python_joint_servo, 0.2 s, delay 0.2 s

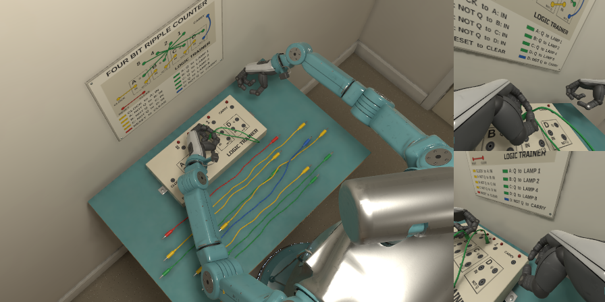R joints 57 24 -32 46 81 -59 -12, 639 -206 103, -15 55 -82, 97 26 0, 4, tips 17 33 106, 18 61 108, 6 43 74. L joints 41 9 -35 67 62 -34 30, 605 -26 108, 0 -86 -51, -100 0 0, 0, tips 17 -39 106, 19 -54 108, 6 -44 67. Torso joints 339. Base. Camera 151 345 1387, 27 -26 -93, -69 -73 0
right.servo_j([0.999, 0.427, -0.565, 0.800, 1.415, -1.032, -0.207])
right.gripper.move(0.004)
right.move_thumb(0.017, 0.033, 0.106)
right.move_index(0.018, 0.061, 0.108)
right.move_middle(0.006, 0.043, 0.074)
left.servo_j([0.712, 0.151, -0.617, 1.170, 1.081, -0.586, 0.530])
left.gripper.move(0.000)
left.move_thumb(0.017, -0.039, 0.106)
left.move_index(0.019, -0.054, 0.108)
left.move_middle(0.006, -0.044, 0.067)
torso.move(0.339)
base.move(0.000, 0.000, 0.000)

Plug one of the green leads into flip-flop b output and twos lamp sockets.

right.servo_j([0.997, 0.430, -0.566, 0.807, 1.413, -1.032, -0.202])
right.gripper.move(0.005)
right.move_middle(0.006, 0.044, 0.074)
left.servo_j([0.704, 0.145, -0.619, 1.148, 1.102, -0.569, 0.496])
left.move_thumb(0.017, -0.042, 0.104)
left.move_index(0.020, -0.049, 0.105)
